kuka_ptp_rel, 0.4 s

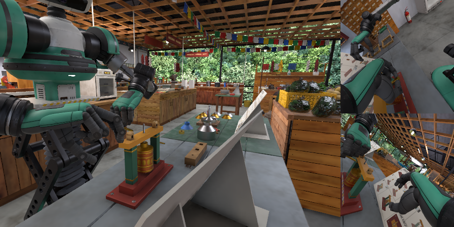R joints -6 51 1 107 110 -42 -64, 466 -240 198, 38 45 -81, 52 62 59, 50, tips 15 14 124, 23 79 125, 6 79 125, -10 40 66, -21 39 59. L joints 42 28 -56 110 70 -74 -26, 345 -46 167, -6 -2 -100, 0 100 -2, 1, tips 17 -35 106, 19 -56 108, 6 -45 63, -10 -43 56, -22 -42 51. Torso joints 355. Base. Camera 730 -495 336, -41 89 -19, 91 42 1

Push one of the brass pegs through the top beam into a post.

R: PTP_REL {A1 -0.01, A2 0.04, A3 -0.04, A4 0.11, A5 -0.08, A6 0.09, A7 0.11}
R: GRIP(49.8)
L: PTP_REL {A1 4.15, A2 -10.25, A3 -2.73, A4 -9.03, A5 -2.67, A6 -0.41, A7 2.68}
L: GRIP(0.0)
